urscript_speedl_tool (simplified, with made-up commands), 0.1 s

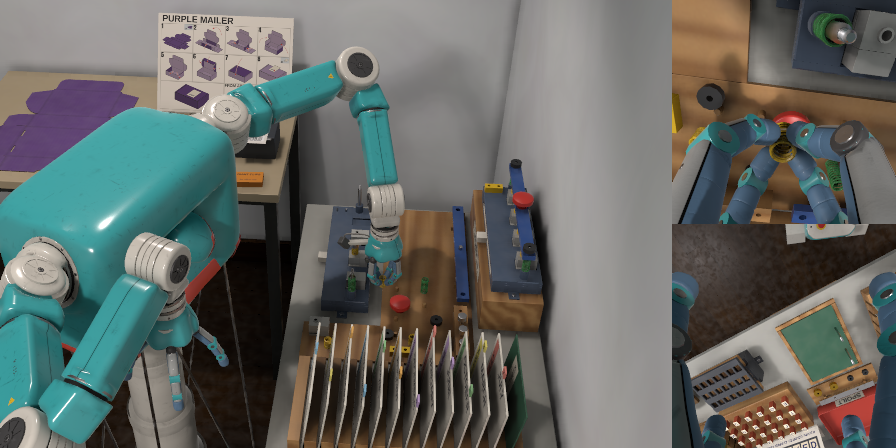R -237 986 890, 0 100 0, 98 0 20, 126, tips 0 -73 123, 72 0 123, 0 72 123, -72 0 123. L 116 1282 1425, 1 100 -1, -75 1 66, 12, tips 0 12 123, 13 0 123, 0 -13 123, -12 0 123. Base. Camera 1388, 1 62 78, 100 -1 0

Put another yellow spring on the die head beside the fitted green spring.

right: speedl(in_tool([0.000, 0.000, 0.000, 0.00, 0.00, 0.00]), a=5)
right: rq_move(0)
right: set_thumb([0.000, 0.000, 0.000])
right: set_index([0.000, 0.000, 0.000])
right: set_middle([0.000, 0.000, 0.000])
right: set_ring([0.000, 0.000, 0.000])
left: speedl(in_tool([-0.015, 0.202, -0.086, 0.03, -0.01, 0.31]), a=5)
left: rq_move(255)
left: set_thumb([0.000, 0.000, 0.000])
left: set_index([0.000, 0.000, 0.000])
left: set_middle([0.000, 0.000, 0.000])
left: set_ring([0.000, 0.000, 0.000])
set_base([0.000, 0.000, 0.00])
